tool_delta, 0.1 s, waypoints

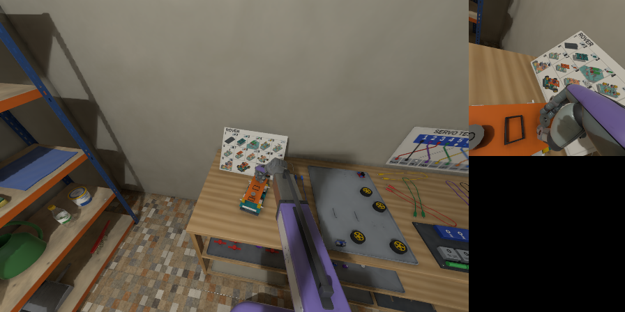R 147 768 681, 0 100 -1, -42 1 91, 18, tips 15 31 121, 24 64 123, 6 65 123, -8 28 68, -16 30 58. Base. Camera 1680, 0 65 76, 100 0 0

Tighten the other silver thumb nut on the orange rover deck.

R500501500499500576486t502510497i499493498m500495499r500500497l501500500 B499501500
